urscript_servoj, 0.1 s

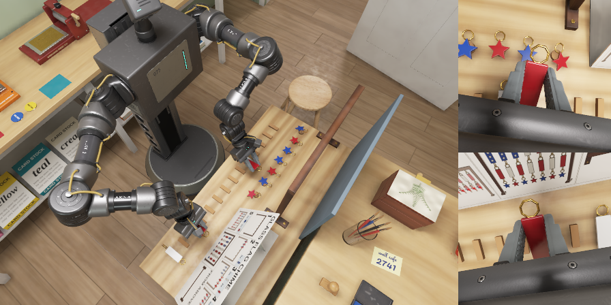R joints 108 55 -119 111 -60 -12 -39, 556 -382 108, 37 1 -93, 3 -100 0, 27. L joints 102 -8 -111 96 -70 -26 6, 570 -51 118, 59 -8 -80, -13 -99 0, 27. Torso joints 674. Base. Camera 767 -461 1143, -28 35 -90, 80 59 -2
servoj([1.8860, 0.9556, -2.0717, 1.9301, -1.0500, -0.2088, -0.6784]) # right
rq_move(192) # right
servoj([1.7862, -0.1314, -1.9365, 1.6680, -1.2198, -0.4596, 0.0990]) # left
rq_move(192) # left
set_torso([0.674])
set_base([0.000, 0.000, 0.0000])

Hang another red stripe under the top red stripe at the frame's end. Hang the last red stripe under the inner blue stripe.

servoj([1.8865, 0.8734, -2.0291, 2.0113, -1.0291, -0.3545, -0.5550]) # right
rq_move(207) # right
servoj([1.8246, 0.0215, -1.9850, 1.8166, -1.1371, -0.6607, 0.0272]) # left
rq_move(207) # left
set_base([0.000, 0.000, -0.0002])
